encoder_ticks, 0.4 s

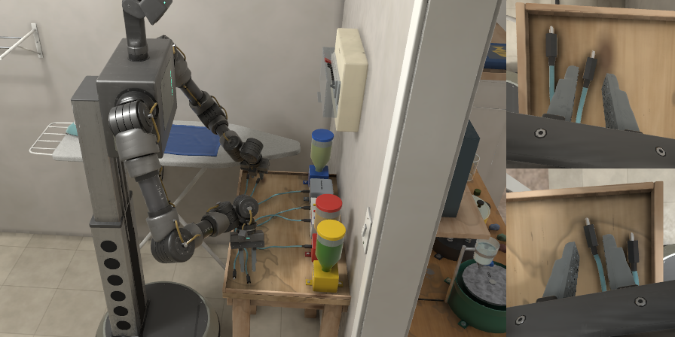R joints 18 30 -58 103 34 -112 102, 410 -308 45, 6 -46 -88, -99 -12 0, 27. L joints 26 23 -69 97 37 -113 99, 438 230 45, 12 45 -88, 97 -25 0, 27. Torso joints 940. Base. Camera 422 -1563 1298, 0 83 -56, 100 1 2
2254,2395,1383,3225,2430,776,3204,27,2344,2304,1263,3155,2464,767,3179,27,940,0,0,2048

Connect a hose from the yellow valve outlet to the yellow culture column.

2231,2391,1400,3195,2436,822,3176,27,2322,2300,1281,3122,2469,810,3156,27,940,0,0,2048
